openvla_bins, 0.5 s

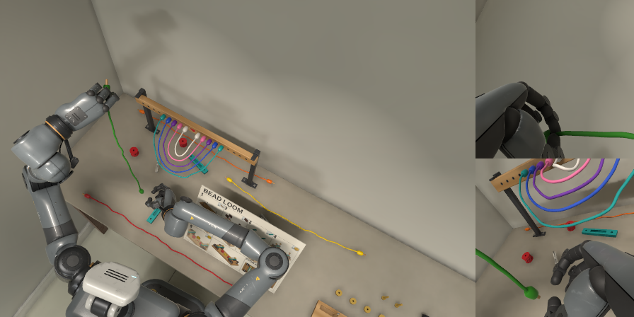R -332 144 1363, -85 0 53, 41 -63 66, 7, tips 17 30 107, 25 62 109, 6 44 75, -13 40 67. L -336 -167 920, 17 -63 75, -83 31 45, 0, tips 17 -37 108, 24 -50 109, 6 -45 63, -14 -43 57. Base. Camera 1465, 7 -45 -89

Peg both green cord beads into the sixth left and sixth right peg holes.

120 123 129 130 131 127 18 128 128 128 128 128 128 128 128 128 128 128 128 128 128 128 128 128 128 0 128 128 128 128 128 128 128 128 128 128 128 128 128 128 128
